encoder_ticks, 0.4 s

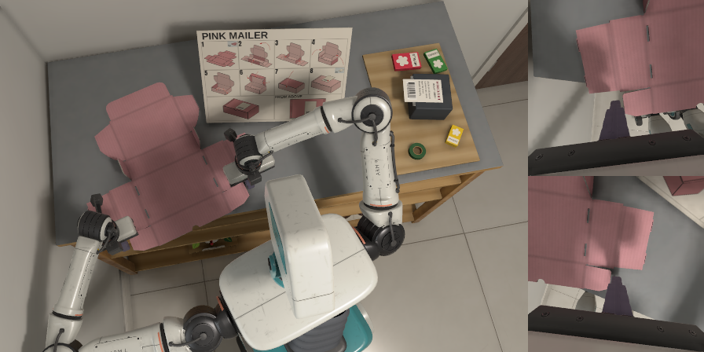R joints 134 15 -119 111 -52 65 -103, 360 -37 39, 0 1 -100, -3 -100 -1, 0. L joints 109 78 -97 119 -81 98 -140, 366 356 21, 1 0 -100, -4 -100 0, 0. Torso joints 203. Base. Camera -39 131 1373, 28 -15 -95, -47 -88 0
3570,2221,695,3306,1454,2789,881,0,3292,2931,945,3406,1128,3165,456,0,203,0,0,2048

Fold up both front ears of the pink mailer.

3549,2215,678,3328,1426,2757,903,0,3270,2935,935,3412,1109,3142,454,0,202,0,0,2048
